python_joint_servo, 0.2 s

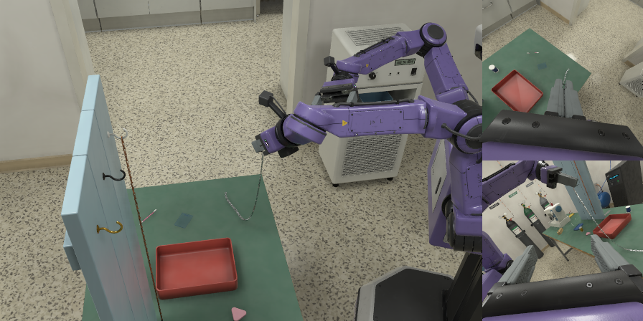R joints 147 54 46 117 44 -42 114, 453 -30 308, 10 99 -7, 93 -12 -35, 94. L joints 169 -6 -24 80 74 -81 138, 587 266 375, 59 -42 -69, -58 -82 0, 5. Torso joints 540. Base. Camera 378 1117 1056, 22 -74 -64, -96 -28 -1
right.servo_j([2.566, 0.938, 0.796, 2.035, 0.766, -0.732, 1.988])
right.gripper.move(0.094)
left.servo_j([2.942, -0.098, -0.417, 1.404, 1.288, -1.412, 2.405])
left.gripper.move(0.005)
torso.move(0.540)
base.move(0.000, 0.000, 0.000)

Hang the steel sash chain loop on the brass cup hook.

right.servo_j([2.567, 0.937, 0.796, 2.031, 0.767, -0.734, 1.990])
left.servo_j([2.940, -0.095, -0.415, 1.394, 1.285, -1.416, 2.413])
left.gripper.move(0.000)
torso.move(0.566)
